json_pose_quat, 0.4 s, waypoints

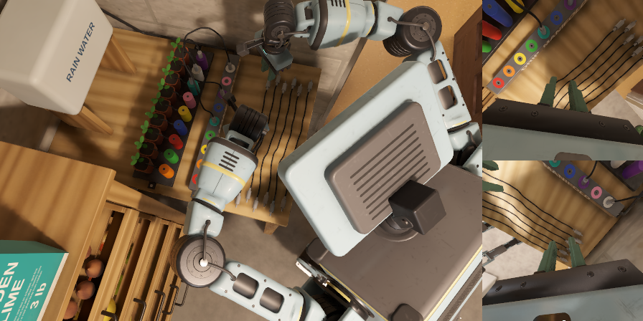R 599 -143 194, 3 10 -99, 96 -28 0, 24. L 540 25 142, 23 -12 -96, -49 -87 -1, 24. Base. Camera 290 237 1030, 22 -16 -96, -73 -68 -5
{"right": {"position": [0.599, -0.143, 0.194], "rotation": [0.030, -0.798, -0.601, -0.043], "gripper": 0.024}, "left": {"position": [0.540, 0.025, 0.142], "rotation": [0.030, 0.959, -0.249, 0.130], "gripper": 0.024}, "base": [0.000, 0.000, 0.000]}

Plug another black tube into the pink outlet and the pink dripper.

{"right": {"position": [0.629, -0.192, 0.139], "rotation": [-0.125, -0.644, -0.747, 0.107]}, "left": {"position": [0.496, 0.077, 0.133], "rotation": [-0.038, 0.912, -0.402, -0.074]}}
